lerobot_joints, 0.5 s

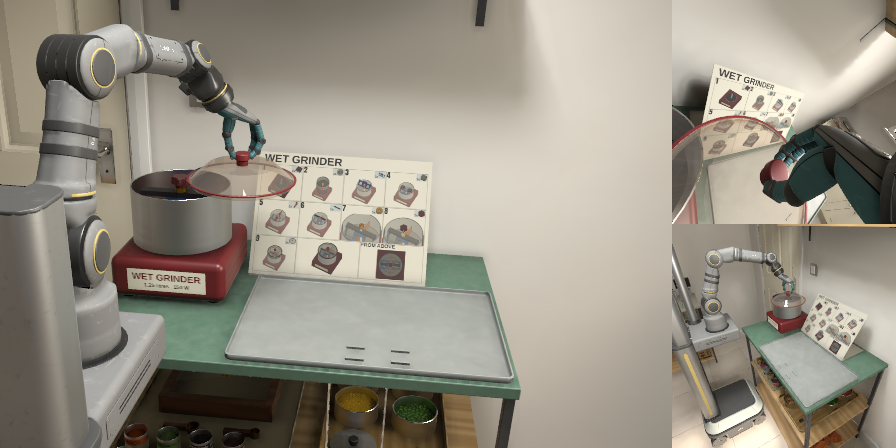R joints -3 11 -16 91 -28 55 58, 508 -162 1133, 0 1 -100, 52 -86 0, 24, tips 13 20 104, 20 56 105, 6 57 105. Torso joints 578. Base. Camera -795 -447 1506, 93 6 -37, 8 -100 4
{"j1.pos": -2.8, "j2.pos": 10.5, "j3.pos": -16.4, "j4.pos": 91.4, "j5.pos": -28.0, "j6.pos": 54.7, "j7.pos": 57.9, "grip.pos": 30, "thumb_x.pos": 13.0, "thumb_y.pos": 20.4, "thumb_z.pos": 104.4, "index_x.pos": 19.7, "index_y.pos": 56.5, "index_z.pos": 105.1, "middle_x.pos": 5.7, "middle_y.pos": 57.0, "middle_z.pos": 105.4, "t1.pos": 577.8, "forward.pos": 0.0, "left.pos": 0.0, "turn_left.pos": 0.0}

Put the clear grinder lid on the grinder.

{"j1.pos": -11.1, "j2.pos": 19.1, "j3.pos": -9.8, "j4.pos": 76.8, "j5.pos": -27.6, "j6.pos": 61.7, "j7.pos": 58.3, "grip.pos": 11, "thumb_x.pos": 14.2, "thumb_y.pos": 38.1, "thumb_z.pos": 99.5, "index_x.pos": 18.3, "index_y.pos": 47.6, "index_z.pos": 102.4, "middle_x.pos": 5.4, "middle_y.pos": 48.3, "middle_z.pos": 102.3, "t1.pos": 577.8, "forward.pos": 0.0, "left.pos": 0.0, "turn_left.pos": 0.0}
